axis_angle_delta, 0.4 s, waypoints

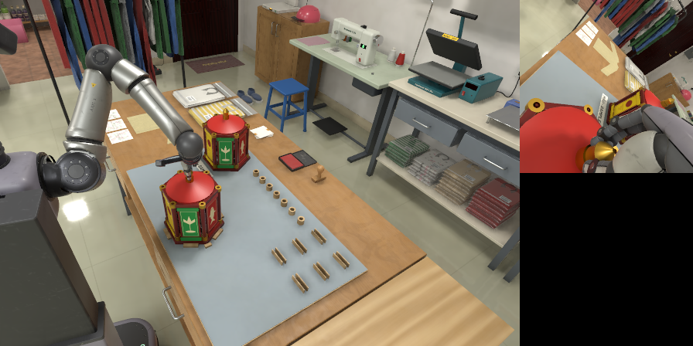R 166 -428 246, 0 0 -100, 99 -10 0, 13, tips 12 23 105, 21 48 105, 6 51 105, -8 36 47. Base. Camera -678 -357 931, 73 -27 -63, -31 -95 5

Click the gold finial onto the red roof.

position: -0.1 -0.1 0.1; gripper: 0.0; thumb: 0.3 2.7 -1.0; index: -0.3 -1.1 -0.4; middle: -0.2 -1.4 -0.6; ring: 0.0 0.0 -0.1
base: 0.0 0.0 0.0
